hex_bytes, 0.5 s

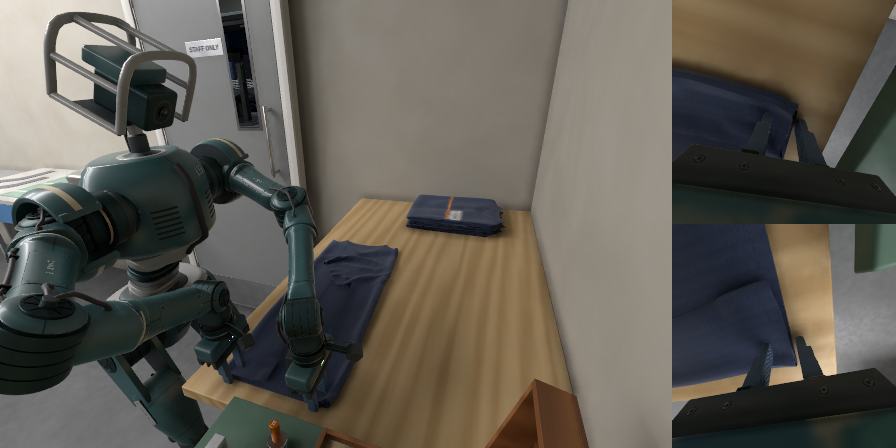R -260 587 567, 3 100 8, -39 9 -92, 33. L -72 587 492, 4 100 9, -38 10 -92, 33. Base. Camera 1402, -2 40 91, 100 6 0

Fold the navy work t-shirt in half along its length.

7F77F482580380B803C287FD7EF8157F48027FDC1B800800800
